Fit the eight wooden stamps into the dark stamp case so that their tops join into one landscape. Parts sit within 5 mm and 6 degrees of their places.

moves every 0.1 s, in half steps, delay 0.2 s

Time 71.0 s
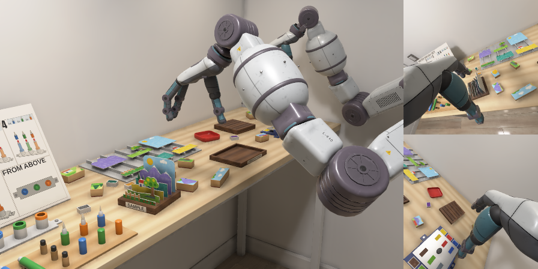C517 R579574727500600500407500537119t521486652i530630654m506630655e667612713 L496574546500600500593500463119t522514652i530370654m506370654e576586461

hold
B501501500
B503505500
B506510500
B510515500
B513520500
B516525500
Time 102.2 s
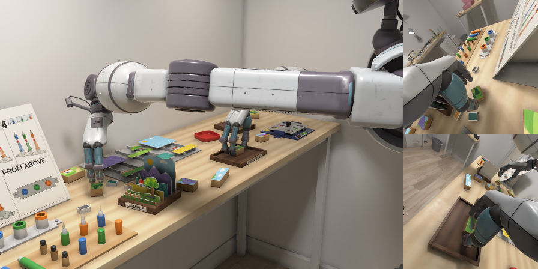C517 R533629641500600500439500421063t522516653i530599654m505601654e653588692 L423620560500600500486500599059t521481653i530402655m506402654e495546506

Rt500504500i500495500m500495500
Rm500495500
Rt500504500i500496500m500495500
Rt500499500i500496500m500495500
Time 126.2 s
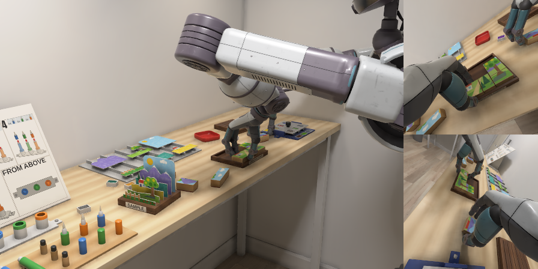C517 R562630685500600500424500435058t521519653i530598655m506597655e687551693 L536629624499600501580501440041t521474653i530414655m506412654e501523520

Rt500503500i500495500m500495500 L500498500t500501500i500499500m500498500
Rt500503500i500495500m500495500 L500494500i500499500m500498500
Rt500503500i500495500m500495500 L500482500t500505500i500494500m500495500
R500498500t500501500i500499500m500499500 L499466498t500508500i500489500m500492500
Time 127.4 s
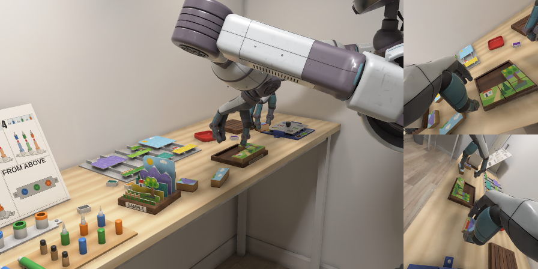C517 R558615678499600500425499433044t522525653i530590655m505590654e685553693 L521613615499600501584501446063t521484653i530400655m506400654e499514500

R428500380500486500500e400610504 L392502435500484500500e491504416
R427500378499488498500e388606499 L391502434500484500500e494506421
R426500376500486500500e382594491 L390500435500484500500e498506424
R428502380500486500500e379582486 L392502435498486501500e499508430
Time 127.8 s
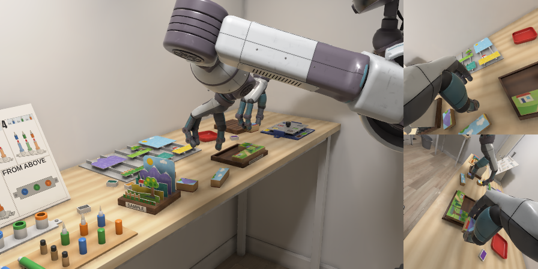C517 R545613656500600500432500427044t522525653i530590655m505590654e667574694 L499613602500600501589500455063t521484653i530400655m506400654e497514483

R436508389500488500500 L401508440498486501500e499510439
R444516405498490501500 L416516450500488500500e499516455
R463526436498492501500 L443526467e497518474
R481532465 L470532482
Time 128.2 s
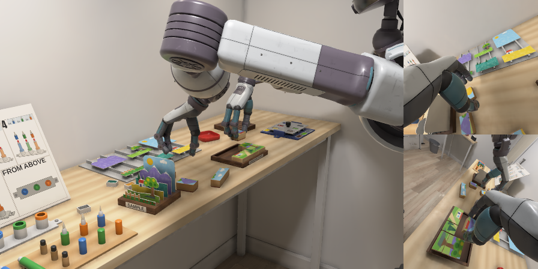C517 R531614633500600500438500421044t522525653i530590655m505590654e644589691 L478614590500600500593500464063t521484653i530400655m506400654e497516471

R494530489 L491530496499498503500
R499522498 L498520501
R501510502 L503512501
hold
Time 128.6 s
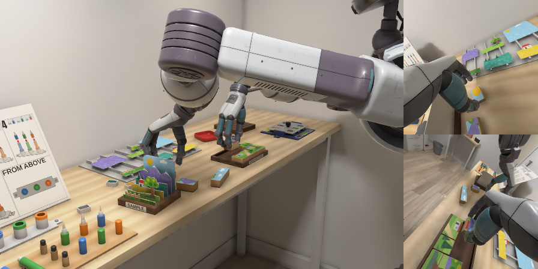C517 R527620626500600499441500420044t522525653i530590655m505590654e640593689 L472620586500600500594500467063t521484653i530400655m506400654e496520470

hold
hold
R501500502 L500500500
hold
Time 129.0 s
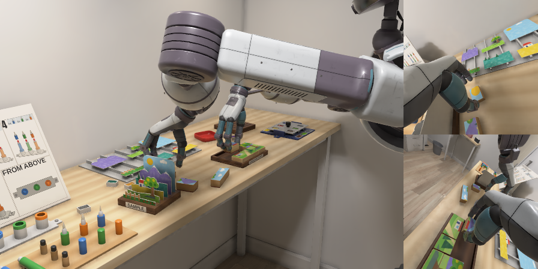C517 R527621626500600499440499420044t522525653i530590655m505590654e640593689 L472621586499600500594501467063t521484653i530400655m506400654e496520470

hold
R501500502
hold
hold
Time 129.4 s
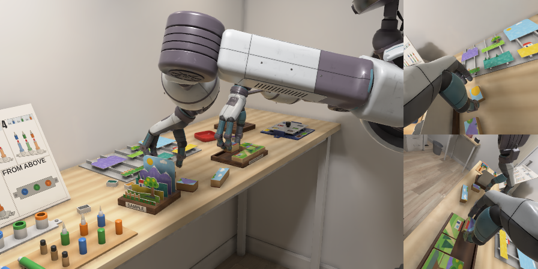C517 R527621626500600499440499420044t522525653i530590655m505590654e641593689 L472621586499600500594501467063t521484653i530400655m506400654e496520470

hold
R500502504 L500510500
R499504507498498501500 L500520500
R499506507 L500534500e495520507
R499506503 L498540501e495518507
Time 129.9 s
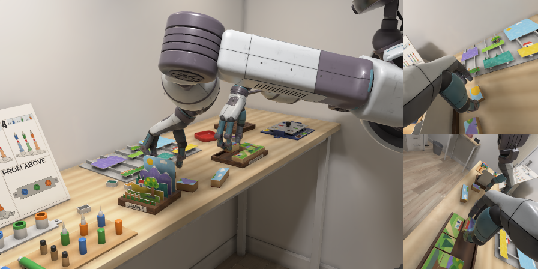C517 R527621627500600499441499419044t522525653i530590655m505590654e641593689 L472623586499600500594501467063t521484653i530400655m506400654e495522471

R500510500 L498536501e496516509
R499514498 L500526500
R499518498 L500512500
R497516499
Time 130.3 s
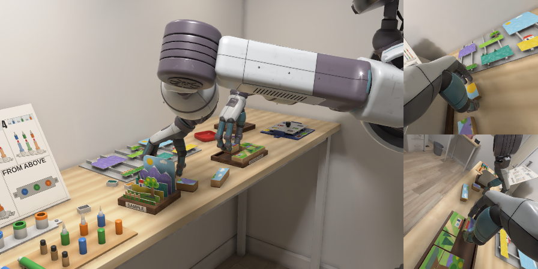C517 R527623627500600498441498419044t522525653i530590655m505590654e642594689 L472630586500600500594500467063t521484653i530400655m506400654e494525472

R498518501
R498518501
R500516500
R501512497
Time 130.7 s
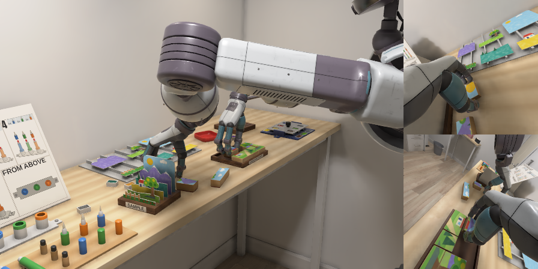C517 R526627627500600498441498419044t522525653i530590655m505590654e642595689 L472630586499600500594501467063t521484653i530400655m506400654e494525472

R502506492
R505504488
R504502491
R501504497
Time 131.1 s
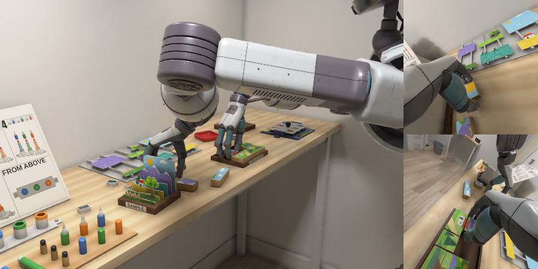C517 R527628626499600498441498419044t522525653i530590655m505590654e642596688 L472630586499600500594501467063t521484653i530400655m506400654e494525472

hold
R500502500
hold
Rt500511499
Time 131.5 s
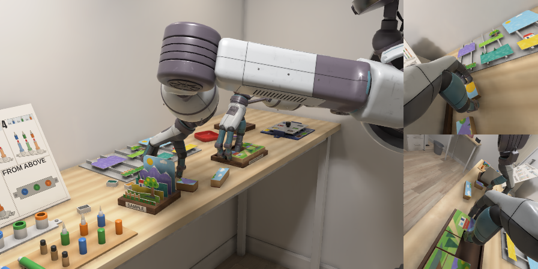C517 R527629626499600498441498419044t522525653i530590655m505590654e642596688 L472630586499600500594501467063t521484653i530400655m506400654e494525472

hold
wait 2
R499500498
hold
hold
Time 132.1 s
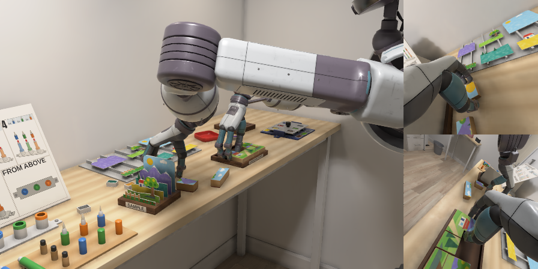C517 R527629626499600499441498419044t521525653i530589655m505590654e642596688 L472630586499600500594501467063t521484653i530400655m506400654e494525472

hold
R500502500t500506499i500496499m500498499 Lt500495500i500504500m500503500
Rt500501500i500500501m500499500 Lt500493500i500505500m500505500
Rt500499500i500501500m500501500 Li500505500
Lt500496500i500505500m500504500
R500500500t500499500i500501500m500501500 Lt500497500i500505499m500504500
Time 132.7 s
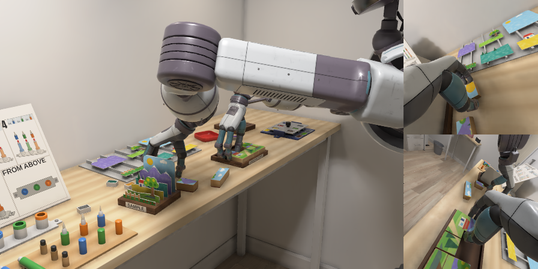C517 R527629625499600499441498419046t521524653i530590655m505590655e642596688 L472630586499600500594501467055t521479653i530404655m506404654e494525472

R500494500t500499500i500501500m500502500 Lt500497500i500506499m500504500
R500480500t500495500i500505500m500505500 Lt500497500i500505500m500504500
R500464500t500495500i500506500m500506500 Lt500501500i500499500m500504500
R503446505 Lm500504500
